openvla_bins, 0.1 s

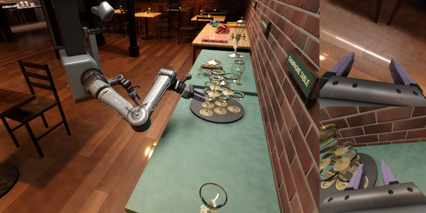R 246 -53 1089, 92 38 10, -13 53 -84, 42. L -203 -51 1829, 50 74 45, -7 55 -83, 94. Base. Camera 1450, -1 -85 -53

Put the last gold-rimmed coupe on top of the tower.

120 139 114 128 131 129 113 128 128 128 128 128 128 255 128 128 128
